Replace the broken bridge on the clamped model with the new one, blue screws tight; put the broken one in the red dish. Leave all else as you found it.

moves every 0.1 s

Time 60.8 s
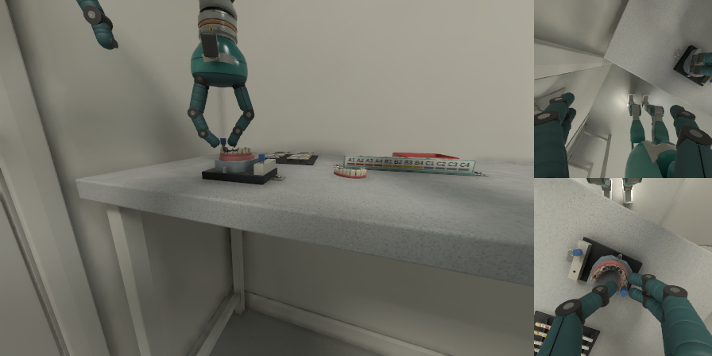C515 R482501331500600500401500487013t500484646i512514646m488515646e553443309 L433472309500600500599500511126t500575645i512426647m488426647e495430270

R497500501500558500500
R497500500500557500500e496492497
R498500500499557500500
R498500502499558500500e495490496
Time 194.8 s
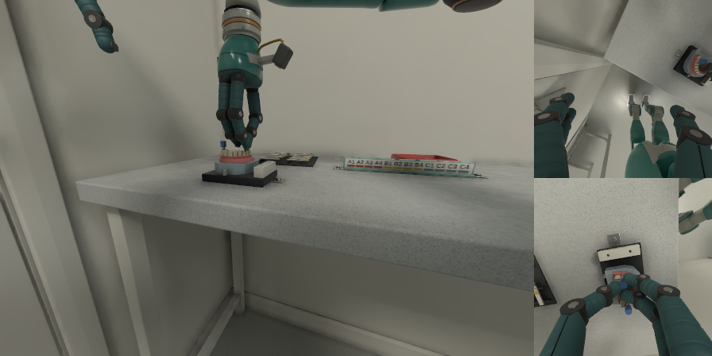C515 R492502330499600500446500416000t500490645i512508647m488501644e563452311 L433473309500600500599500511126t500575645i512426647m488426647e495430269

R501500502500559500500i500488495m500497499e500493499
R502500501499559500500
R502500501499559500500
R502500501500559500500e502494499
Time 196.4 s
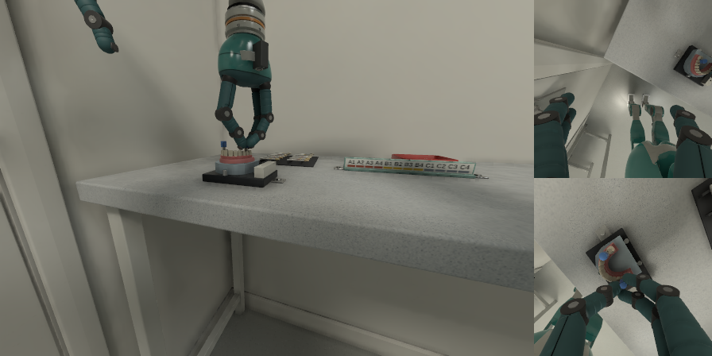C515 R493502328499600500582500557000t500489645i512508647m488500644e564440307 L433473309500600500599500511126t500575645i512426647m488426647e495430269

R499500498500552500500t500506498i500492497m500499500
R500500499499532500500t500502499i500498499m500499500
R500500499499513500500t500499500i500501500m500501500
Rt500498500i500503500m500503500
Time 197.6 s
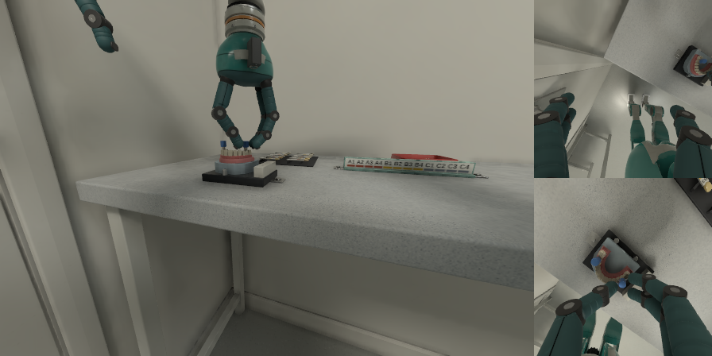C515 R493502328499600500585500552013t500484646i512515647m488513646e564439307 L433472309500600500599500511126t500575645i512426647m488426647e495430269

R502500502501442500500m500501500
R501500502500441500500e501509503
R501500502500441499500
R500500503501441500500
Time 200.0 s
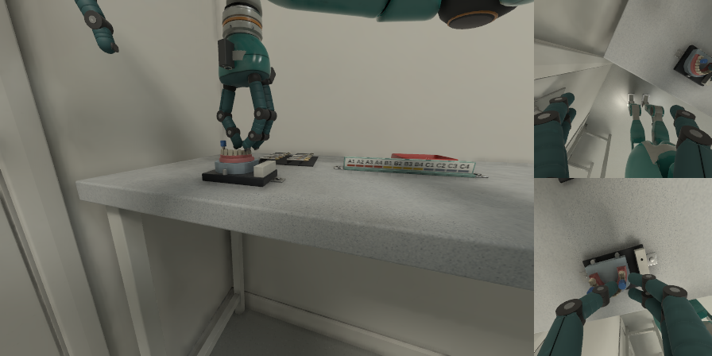C515 R492502328500600501588501452012t500485646i512514647m488514646e564457311 L433472309500600500599500511126t500575645i512426647m488426647e495430269

R500499499500491500500t500505500i500494500m500496500
Rt500500499i500495500m500495500
Rt500500499i500498500
Ri500500499m500495500
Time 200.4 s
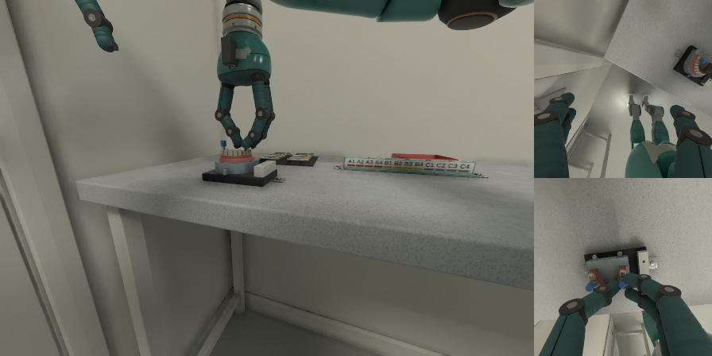C515 R492502328500600500591501460005t500487646i512509647m488509647e564457311 L433472309500600500599500511126t500575645i512426647m488426647e495430269

R500500500500500500500i500498500m500500499
R500500501500513500500t500506498i500495498m500498498
R499500501500537500500t500509497i500493498m500496498e500494499
R498500502499553500500
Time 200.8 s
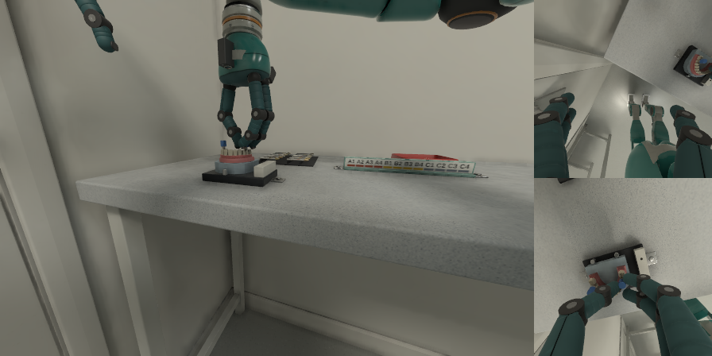C515 R492502328500600501584501446002t500488645i512508647m488506645e563456311 L433472309500600500599500511126t500575645i512426647m488426647e495430269

R499500502499558500500t500508497i500493497
R499500502499559500500t500509496i500491496m500497499e500495499
R500500502500559500500t500510495i500490495m500497498
R500500502500559500500t500512494i500489495m500496498
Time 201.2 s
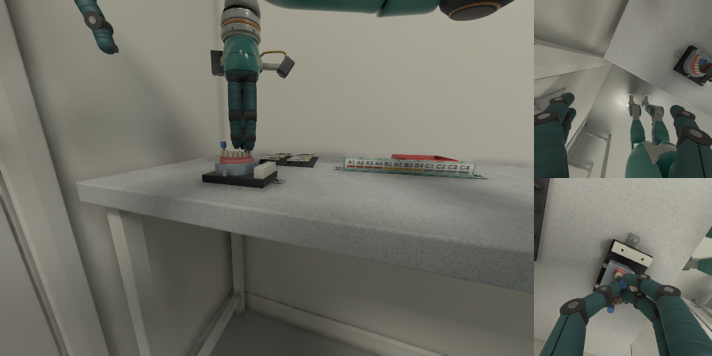C515 R491502329500600501502501400000t500489645i512508647m488502644e563455311 L433473309500600500599500511126t500575645i512426647m488426647e495430269

R501500502499559500500t500513494i500487495m500496498e500493499
R501499502499559500500t500514493i500486494m500495498
R501499502500559500500
R502499501500559500500i500485493
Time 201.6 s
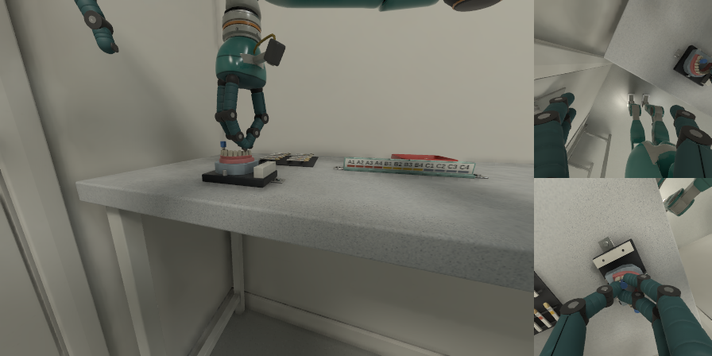C515 R492502330500600500424500435000t500491644i512508647m488499643e563452311 L433473309500600500599500511126t500575645i512426647m488426647e495430269

R502499501500559500500e504492498
R502499501499559500500
R502499501500559501500
R502499500500560500500e503493499
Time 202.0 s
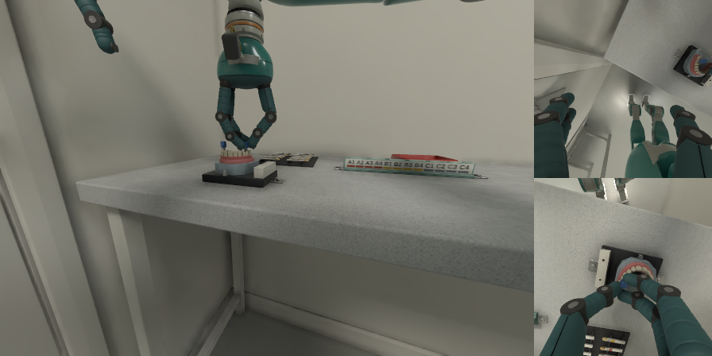C515 R493502330500600500400500507000t500490644i512508647m488499643e564450310 L433473309500600500599500511126t500575645i512426647m488426647e495430269

R502499500500560500500
R502500500500559500500e503491497
R502500499499559500500
R501499499499559500500e501490497
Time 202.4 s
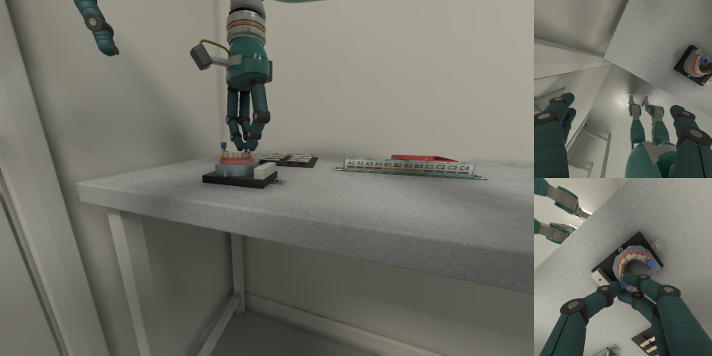C515 R494503329500600500452500588000t500490644i512508647m488499643e565447309 L433473309500600500599500511126t500575645i512426647m488426647e495430269

R501499499500559500500
R501499498500560500500
R501499498500560500500e500490497
R500500499499559500500
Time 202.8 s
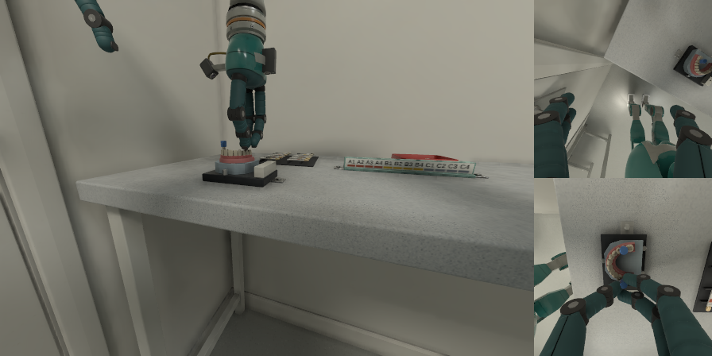C515 R494502328500600501539500592000t500490644i512508647m488499643e565442308 L433472309500600500599500511126t500575645i512426647m488426647e495430269

R500499499499559500500
R500499499499559500500e497490497
R499500499500560500500
R499500499500546500500
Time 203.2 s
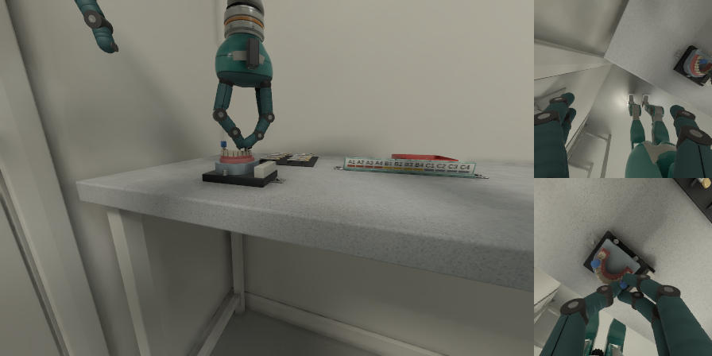C515 R493502328499600501596500528000t500490644i512508646m488499643e564439307 L433473309500600500599500511126t500575645i512426647m488426647e495430269

R500499499500522500500
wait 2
Rt500510496i500488495
Rt500503499i500496499m500499500
Rt500499500i500501500m500501500
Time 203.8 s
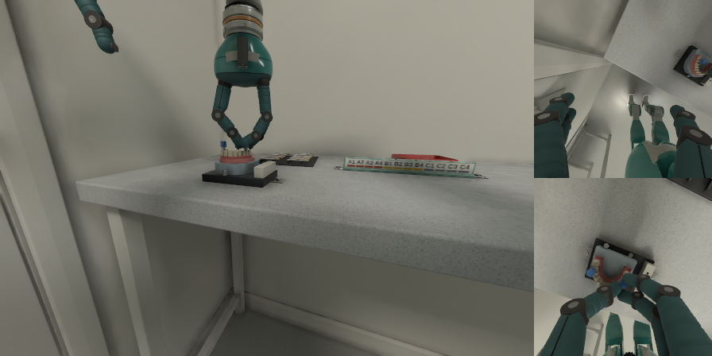C515 R492502328499600501600501509000t500490645i512508647m488499643e564438306 L433473309500600500599500511126t500575645i512426647m488426647e495430269

Rt500498500i500502500m500502500
Rt500497500i500503500m500504500
Rt500497499i500503499m500504500
Ri500503499
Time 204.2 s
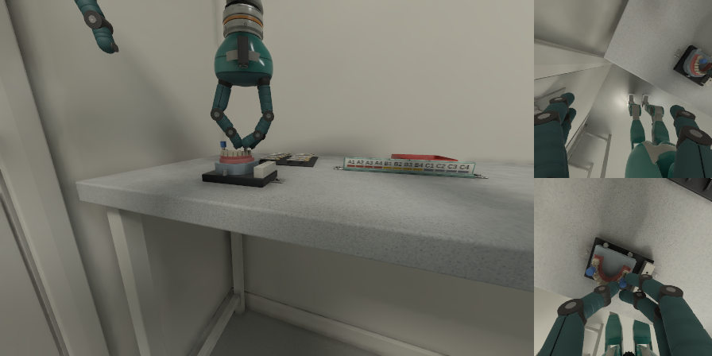C515 R493502328499600501600501509003t500486645i512511647m488502643e564438307 L433473309500600500599500511126t500575645i512426647m488426647e495430269

Rt500500499m500502500
Rt500500501i500503500m500507502
Rm500509503
Rt500499501m500509503
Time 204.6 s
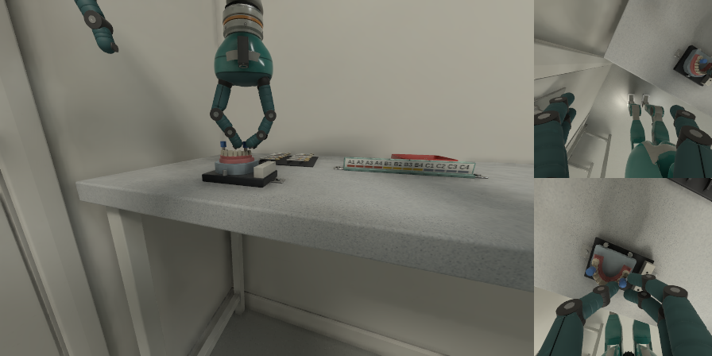C515 R493502328499600501600500509009t500486645i512514646m488509645e564438307 L433473309500600500599500511126t500575645i512426647m488426647e495430269

hold
Rt500499500m500504501
R501500500500496500500m500502501
R501500501500475500500e500502501
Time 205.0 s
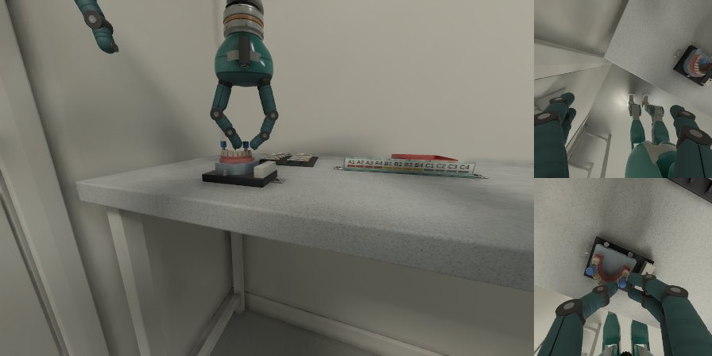C515 R493502328499600501599500516012t500485645i512515646m488514646e564438307 L433473309500600500599500511126t500575645i512426647m488426647e495430269

R502500501500453500500
R502500501500443500500
R502500502500441500500e503510503
R501500502501440500500
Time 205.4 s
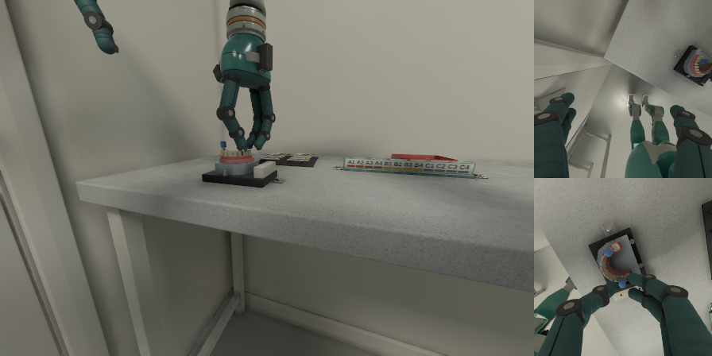C515 R494502328499600500553500585013t500485645i512515646m488514647e565442308 L433473309500600500599500511126t500575645i512426647m488426647e495430269

R501500502501440500500
R501500502501441500500e500506502
R500500503501441500500
R499500503501440500500
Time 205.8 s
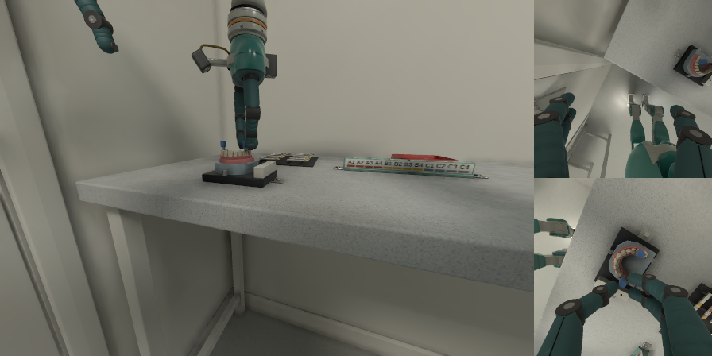C515 R494502329499600501467499594013t500485645i512515646m488514647e565445309 L433473309500600500599500511126t500575645i512426647m488426647e495430269

R499501502500440499500
R499500502500441499500e497507502
R498500502501445500500t500504500i500497500m500496500
R498500501501463500500i500496500m500495500
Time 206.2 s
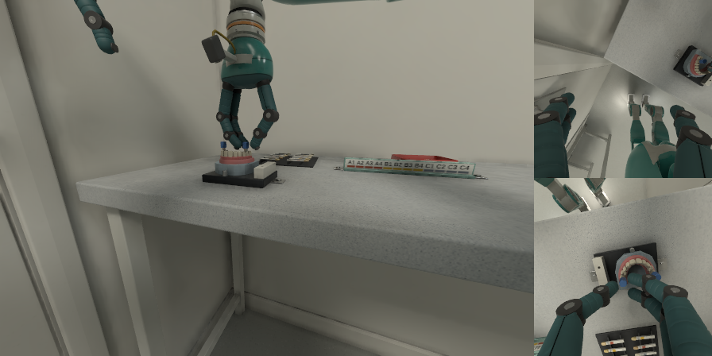C515 R493502330500600501408500540010t500486645i512514646m488513647e565449310 L433473309500600500599500511126t500575645i512426647m488426647e495430269

R499500500500484500500t500505500i500496500m500495500
R500500500500495500500t500505500i500496500m500495500
Rt500502500i500495500m500495500
R500500500t500499500i500501500m500495500
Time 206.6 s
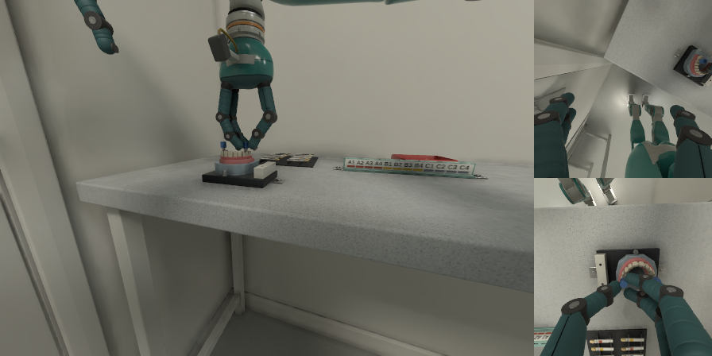C515 R493502330500600501405500532002t500489646i512511647m488507647e564450310 L433473309500600500599500511126t500575645i512426647m488426647e495430269

Rt500506497i500495498m500497498
R500500500500504500500t500513494i500491496m500493496
R501500499500522500500t500518491i500487494m500490494e501494499
R501500499500542500500t500516492i500487494m500492496
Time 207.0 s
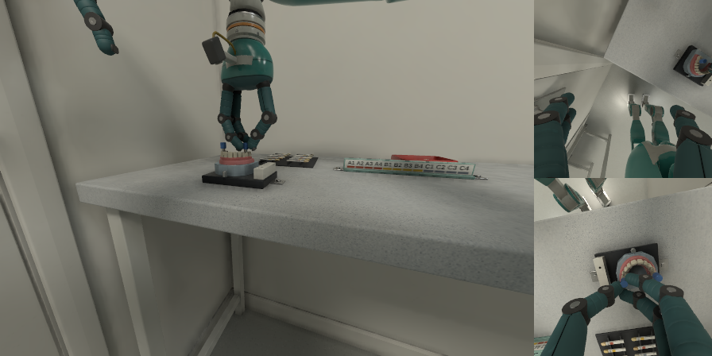C515 R494503330500600501415500552000t500492644i512511646m488501643e564450310 L433473309500600500599500511126t500575645i512426647m488426647e495430269

R500499499499551500500t500514493i500486494
R500499499499552501500e501493498
R500499499500553501500
R500499498500551500500
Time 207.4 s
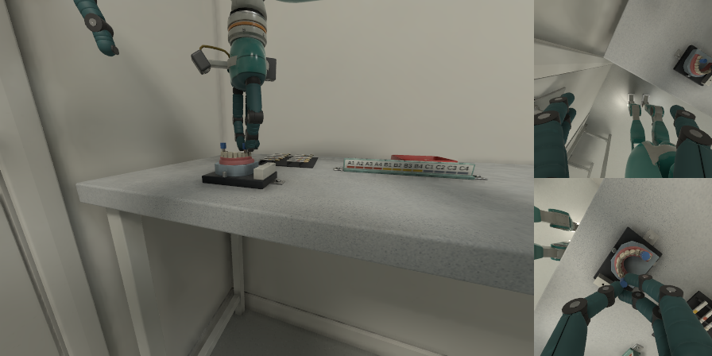C515 R494503329500600500477499597000t500492644i512510646m488500643e565447309 L433473309500600500599500511126t500575645i512426647m488426647e495430269

R499499499500539500500e499493498
R499500500500525500500
R499499501500519500500
R500500501500493500500
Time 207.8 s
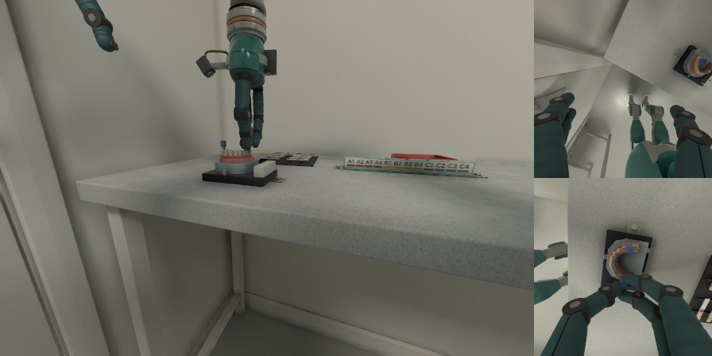C515 R494502329500600500511500599000t500492644i512510646m488500643e565444309 L433472309500600500599500511126t500575645i512426647m488426647e495430269

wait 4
Rt500507497i500493497m500498499
Rt500500501i500499500m500499500
Rt500498500i500501500m500502500
Rt500497500i500503500m500503500
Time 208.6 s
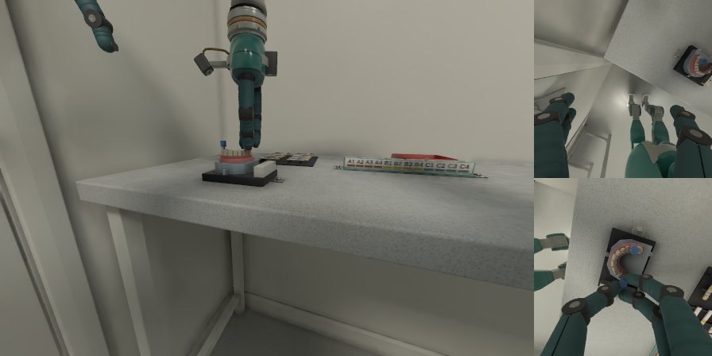C515 R494502329500600501499499600000t500490645i512512647m488501643e565445309 L433472309500600500599500511126t500575645i512426647m488426647e495430269

Rt500497499i500504500m500504500
Rt500497499m500504500
Ri500501500
Rm500505501
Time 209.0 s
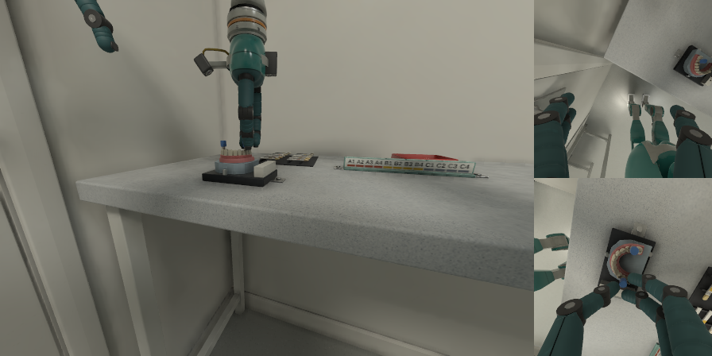C515 R494502329500600501499499600006t500487644i512515647m488505643e565445309 L433472309500600500599500511126t500575645i512426647m488426647e495430269

R500497499t500499501m500507502
R500491499t500498501m500507503
R500482499t500490501i500508500m500514502
R500472497t500482501i500517500m500520502
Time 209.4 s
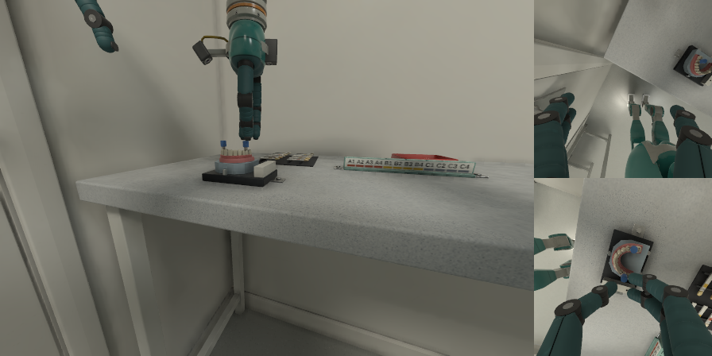C515 R494496328500600500499500600018t500481645i512517647m488516646e565443308 L433472309500600500599500511126t500575645i512426647m488426647e495430269

R501465491t500476500i500524500m500525501e500479493
R502461481t500480500i500521500m500522500
R502463475i500513500
R503469474499500499500
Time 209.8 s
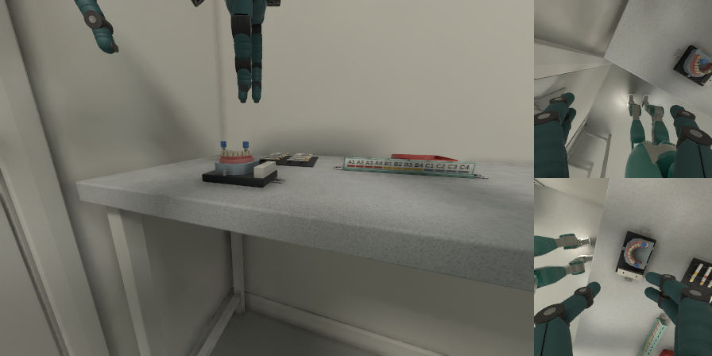C515 R495481320500600501499499600063t500459646i512540647m488539647e566434305 L433473309500600500599500511126t500575645i512426647m488426647e495430269

R502476478m500503500
R501485485
R501492491
hold
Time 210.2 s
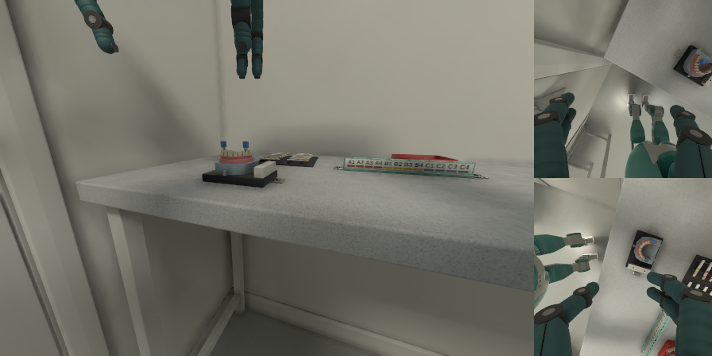C515 R495475314500600500499500600065t500458646i512541647m488541647e567430303 L433473309500600500599500511126t500575645i512426647m488426647e495430269

R500499500
hold
hold
hold
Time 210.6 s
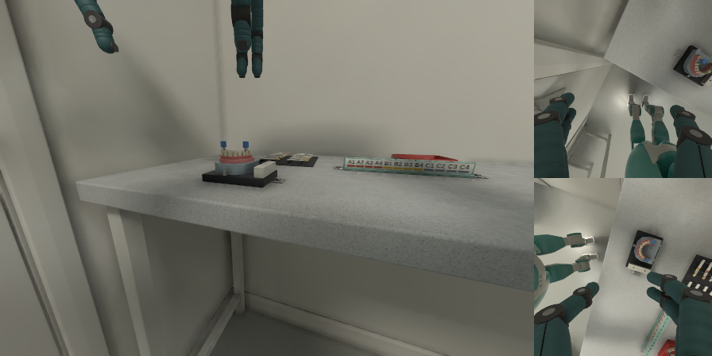C515 R495474314500600500499500600065t500458646i512541647m488541647e567430303 L433473309500600500599500511126t500575645i512426647m488426647e495430269

hold
hold
hold
hold
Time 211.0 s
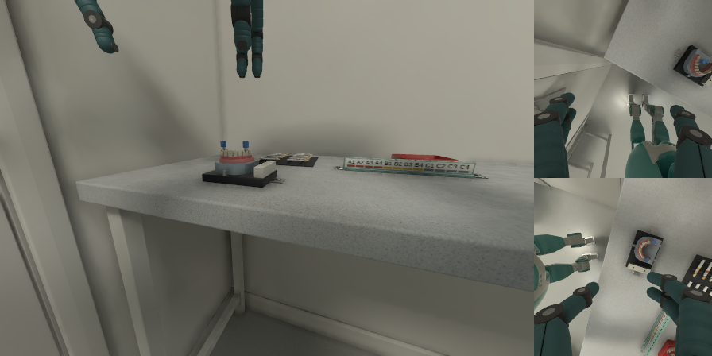C515 R495475314500600500499500600065t500458646i512541647m488541647e567430303 L433473309500600500599500511126t500575645i512426647m488426647e495430269

done
